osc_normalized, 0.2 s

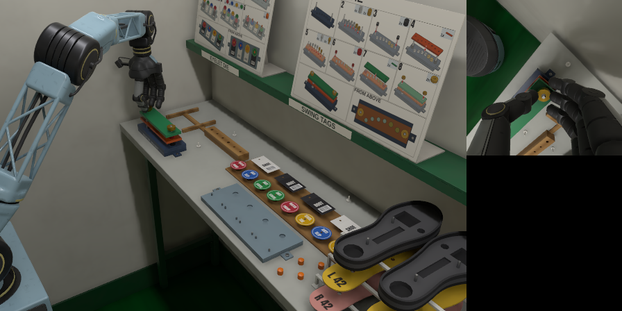R 706 395 102, 0 0 -100, 82 57 0, 21, tips 0 -23 176, 30 17 177, 0 20 178, -30 16 177. Base. Camera 68 -1015 783, 50 70 -51, 81 -58 -1

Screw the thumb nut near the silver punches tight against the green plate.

[-0.001, -0.001, -0.028, -0.003, 0.001, -0.047, 0.92, 0.000, 0.000, 0.000, 0.000, 0.000, 0.000, 0.000, 0.000, 0.000, 0.000, 0.000, 0.000, 0.000, 0.000, 0.000]
